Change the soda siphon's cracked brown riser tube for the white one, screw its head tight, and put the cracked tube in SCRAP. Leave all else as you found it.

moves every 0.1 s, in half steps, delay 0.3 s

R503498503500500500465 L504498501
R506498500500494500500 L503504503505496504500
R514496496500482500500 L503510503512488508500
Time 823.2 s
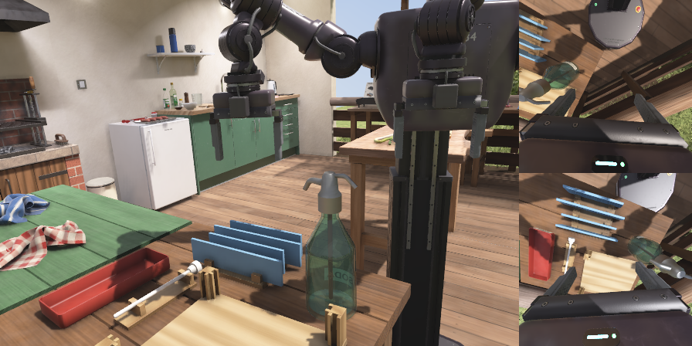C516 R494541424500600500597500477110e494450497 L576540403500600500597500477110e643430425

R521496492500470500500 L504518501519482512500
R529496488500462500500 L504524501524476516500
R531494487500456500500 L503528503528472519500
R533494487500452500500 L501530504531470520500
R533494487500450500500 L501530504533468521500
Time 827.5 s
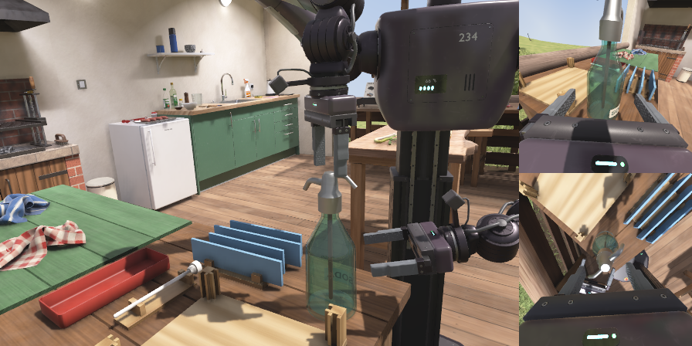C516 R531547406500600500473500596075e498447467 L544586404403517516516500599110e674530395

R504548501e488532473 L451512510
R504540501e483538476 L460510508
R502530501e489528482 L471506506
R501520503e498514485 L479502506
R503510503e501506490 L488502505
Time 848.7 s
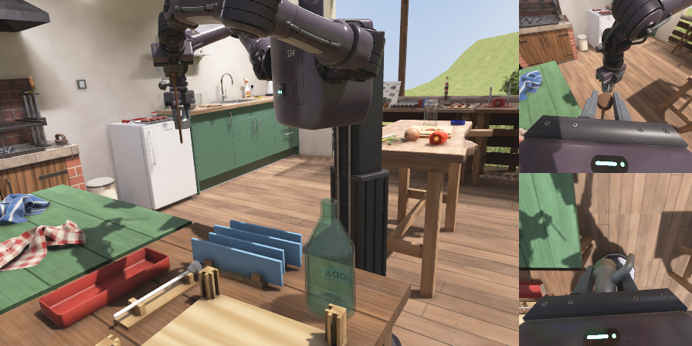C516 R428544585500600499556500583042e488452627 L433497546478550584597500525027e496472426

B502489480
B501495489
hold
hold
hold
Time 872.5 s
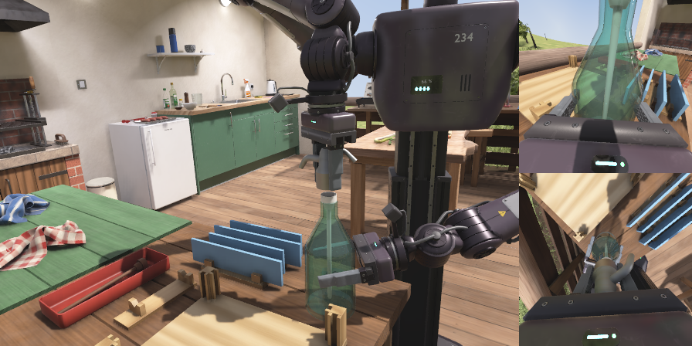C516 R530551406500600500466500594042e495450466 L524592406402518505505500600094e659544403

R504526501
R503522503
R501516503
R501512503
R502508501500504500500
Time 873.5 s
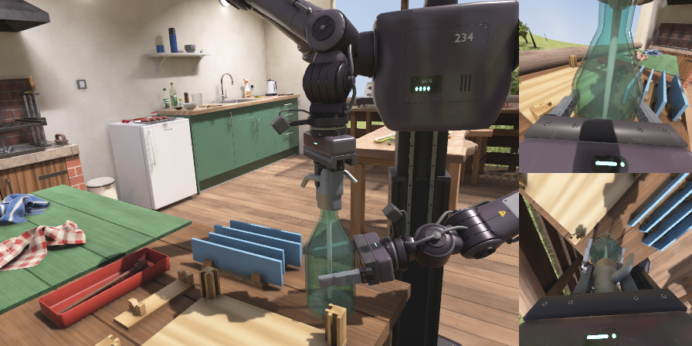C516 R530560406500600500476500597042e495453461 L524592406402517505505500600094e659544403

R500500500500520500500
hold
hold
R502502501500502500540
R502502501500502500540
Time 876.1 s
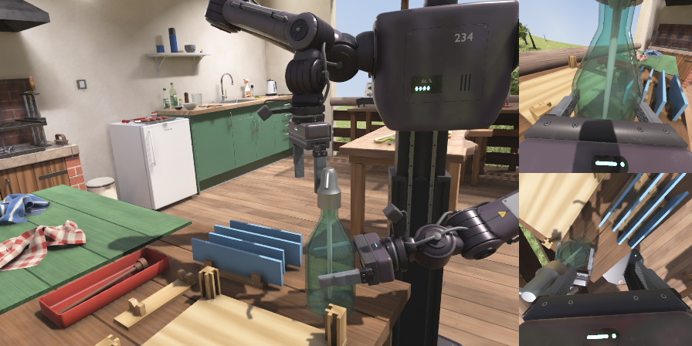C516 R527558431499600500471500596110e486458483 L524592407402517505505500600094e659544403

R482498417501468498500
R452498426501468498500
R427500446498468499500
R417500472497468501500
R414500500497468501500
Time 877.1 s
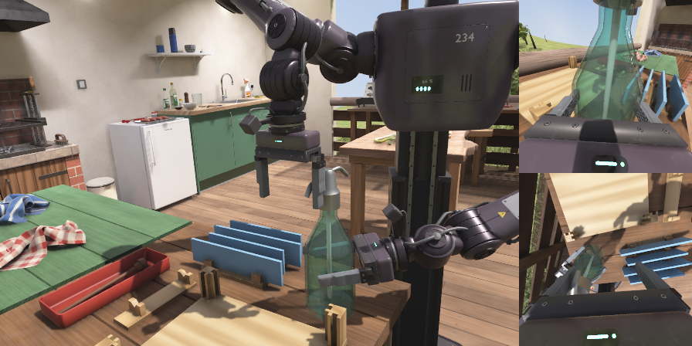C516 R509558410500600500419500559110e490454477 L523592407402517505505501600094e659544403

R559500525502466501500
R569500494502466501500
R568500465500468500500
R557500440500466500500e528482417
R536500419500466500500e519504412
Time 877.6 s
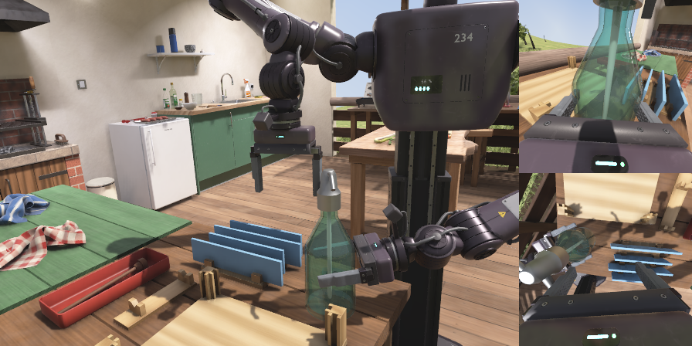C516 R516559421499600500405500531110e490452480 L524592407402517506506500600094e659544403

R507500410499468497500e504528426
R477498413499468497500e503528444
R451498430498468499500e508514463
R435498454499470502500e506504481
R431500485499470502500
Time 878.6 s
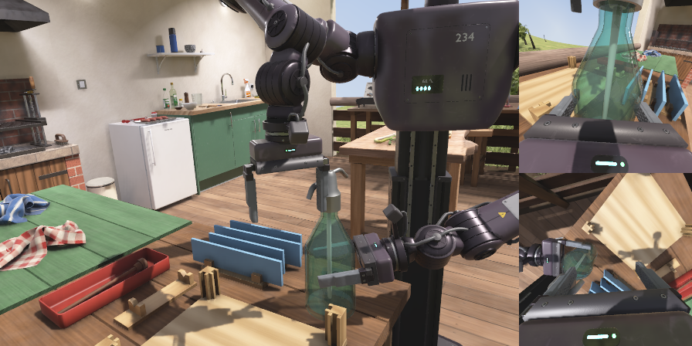C516 R508559395501600500405500469110e493454463 L524592407402516506506500600094e659544403

R566500536500466500500
R582500511500466500500
R581500490502470501500e521492452
R564498478502478501500e516506450
R541502484500478500480e503516465
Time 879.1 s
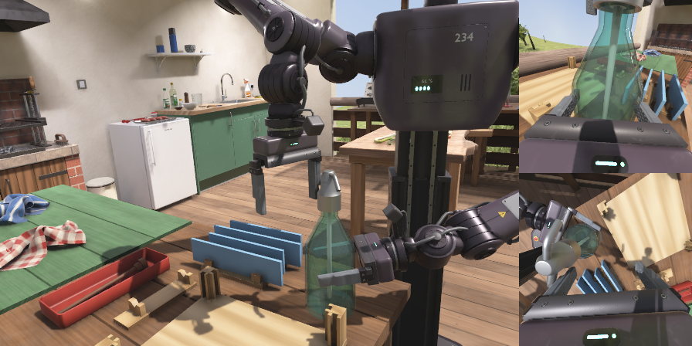C516 R516560407500600499419500441110e493452467 L524592407402517506506500600094e659544403

R527510500498472499500e491522482
R519518514498468499460e491520489
R514524515500470500500e497512489
R510520509500480500500
hold
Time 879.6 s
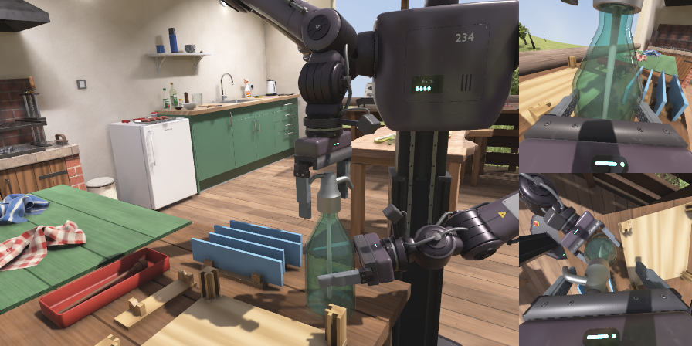C516 R529562405500600500438500422110e493455460 L524592407402517506506500600094e659544403

R501500503500498500500
hold
hold
hold
hold
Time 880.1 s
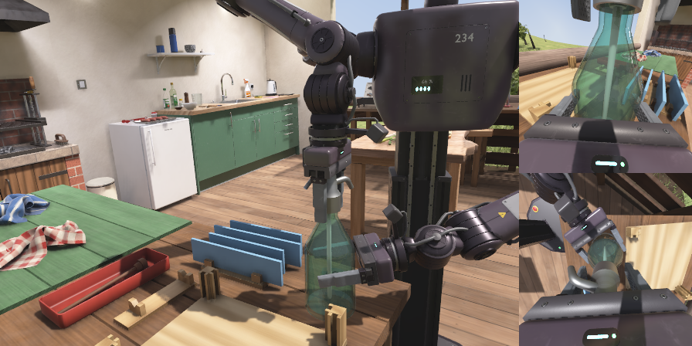C516 R531565406500600500448500414070e494456459 L524592407402517506506500600094e659544403

R502498501500500500460 L504510501499498497516
R502498501500500500460
R501500503500500500460
R501500503
hold
R504498501500500500460
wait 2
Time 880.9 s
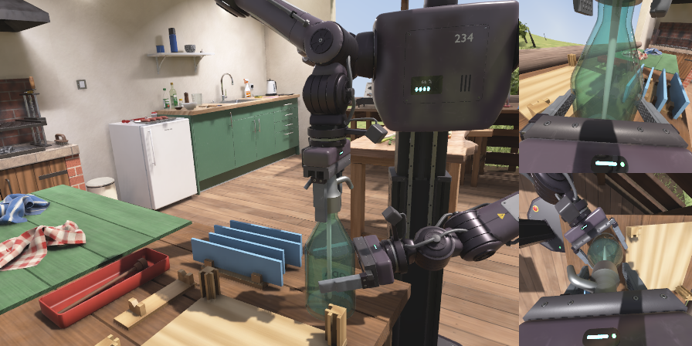C516 R530565406500600500448500414048e494456459 L524594407402518505505500600110e659544404

R502502501500508500500 L502496501480504502500
R502508501500524500500 L502490501444510503500
R502516501500542500500 L502488501429512505500
R500522500500556500500 L500492500440512504500
R499524502500564500500 L499496502461508503500
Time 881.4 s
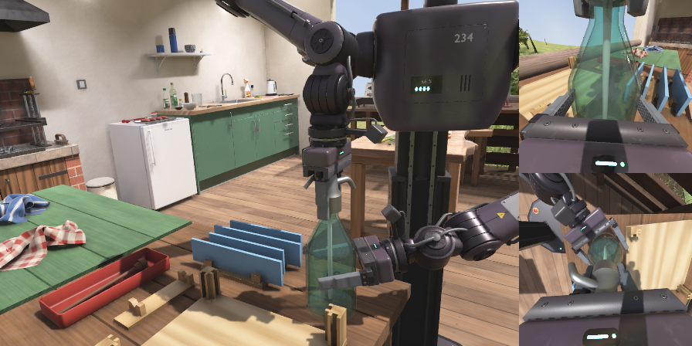C516 R531565406500600500441500419042e493457459 L524593407402518505508520598110e658542402

R499526496500568500500 L499496502470504501500
R498526493503568499500e495524482 L500498500472502502500
R498524493503566499500e492526485
R499524496503566499500
R499524497500566500500
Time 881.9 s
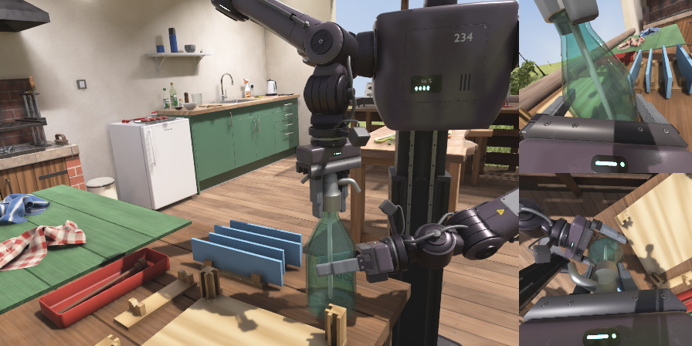C516 R531565407500600499407499464043e492459459 L524592407402517507513538592110e656540400

R498522499500566500500
R499522497502570501500
R498522499504572499500
R498520499503570497500e497522489
R499520497503568497500e492524491
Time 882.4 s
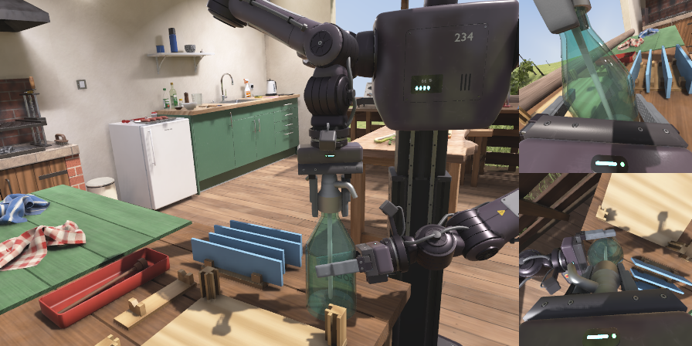C516 R531566407499600498402500521043e490462459 L524592407402518508515537592110e656539400

R497522495503564497500
R497522495503558497500
R496522492501552496500 L502494492
R494522492501546496500
R493522489499540496500
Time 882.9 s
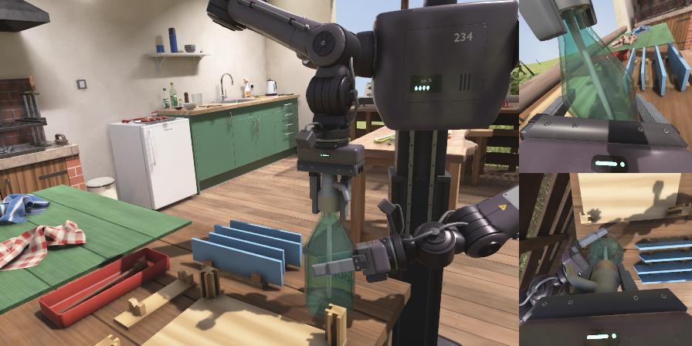C516 R531566408498600500417499555043e490463458 L524593408404523515523537590110e655536397

hold
hold
R493522489499496497500 L498494487479478521490
R493522489499466497500 L498494487487476521490
R497516495501470498500 L500492494503478518490
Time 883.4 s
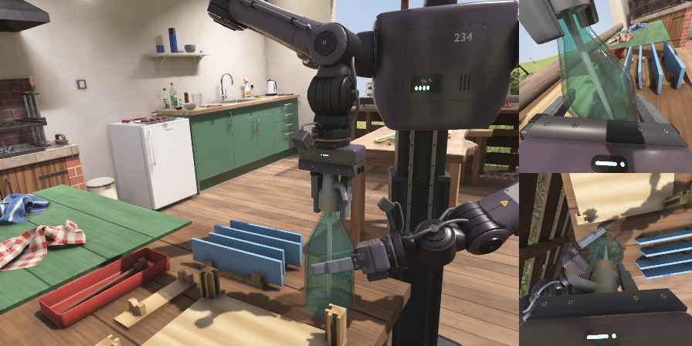C516 R532566408499600500421499561043e490464458 L524593408405525516525537590110e655535397

R502510501500486500500 L502492501520482510500
R501502503 L503496505546486502500
R501494503500502500527 L505500506561486498504
R503492503 L505500506542490499500
hold
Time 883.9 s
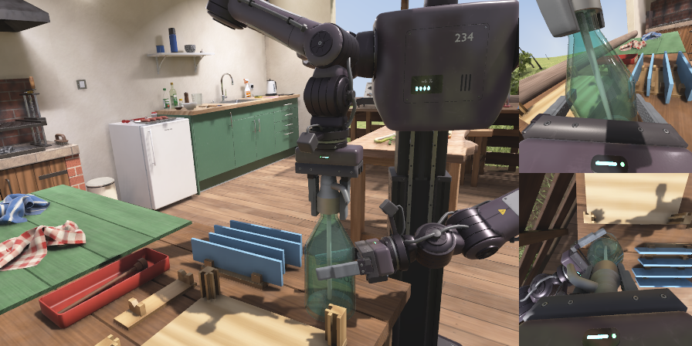C516 R531566406500600500411500545043e490463459 L524592406402518506509519598101e658541401

hold
L503498503500500500500
R501500503
R501496503 L504498499
R501476503e498500508 L519492500
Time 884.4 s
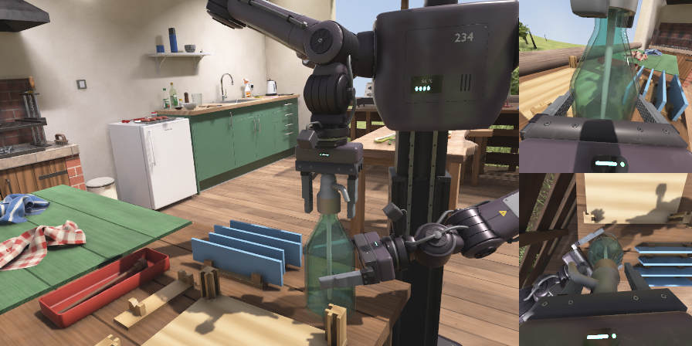C516 R531565406500600500411500546070e490462459 L524592407402518505505500600110e660544403

R504452501 L540484500
R504428501 L559476500
R503412503 L572470498
R505410504e516456528 L579468496e569466486
R504416501e520454523 L578468497
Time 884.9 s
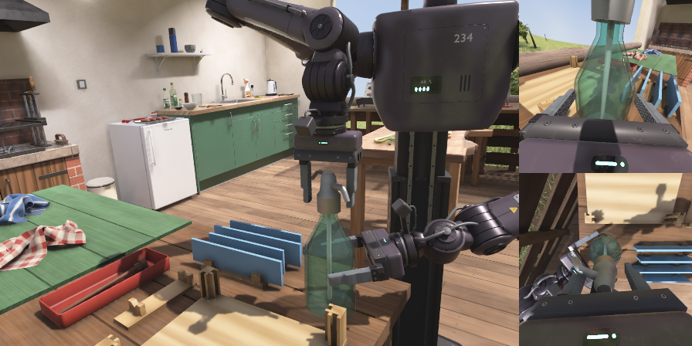C516 R530555406500600500411500546070e490459463 L531589406402518505505500600110e668541401

R502436501e522460517 L572468498
R502460501e520468510 L564472497
R501480503e513480504 L547480496
L532488499
L514492502
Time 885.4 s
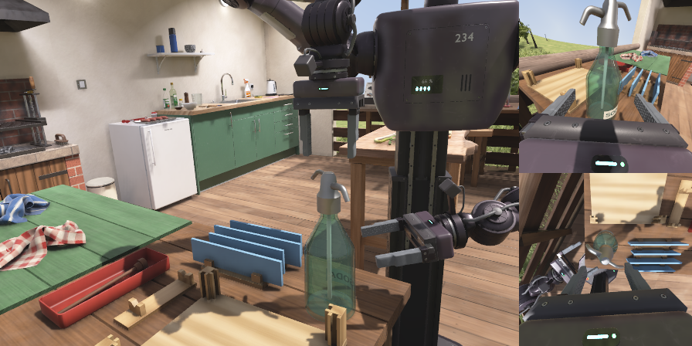C516 R531535406500600500411500546070e495449470 L553580405402518505505500600110e687532400

hold
hold
L501500503
hold
hold
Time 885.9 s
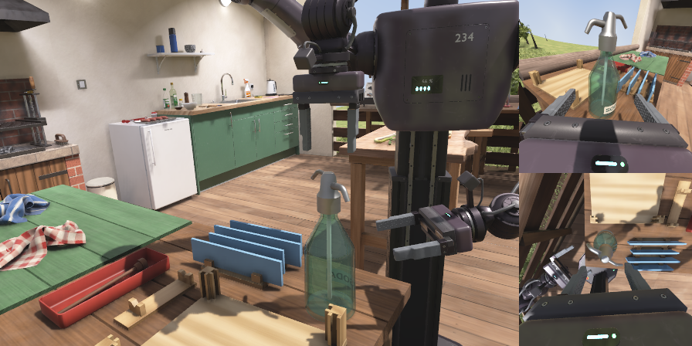C516 R531535406500600500411500546070e495448471 L556579405402518505505500600110e691530400

L502500501
L500500500
hold
hold
hold
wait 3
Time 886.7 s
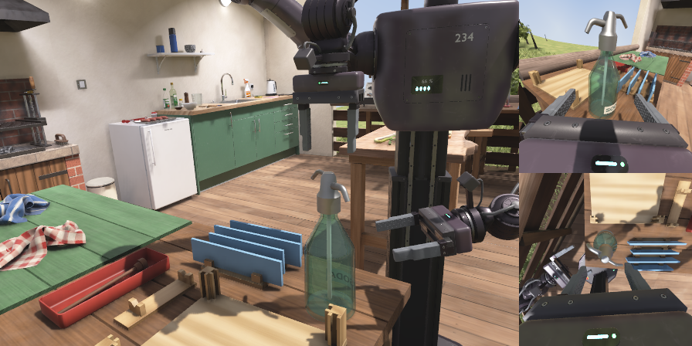C516 R531535406500600500411500546070e495448471 L556579405402518505505500600110e691530400

hold
hold
hold
hold
hold
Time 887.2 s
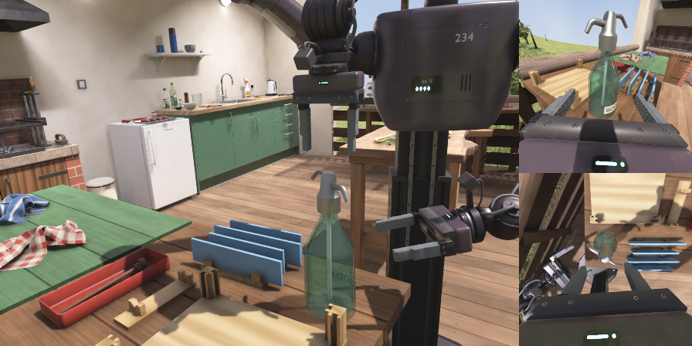C516 R531535406500600500411500546070e495448471 L556579405402518505505500600110e691530400

done
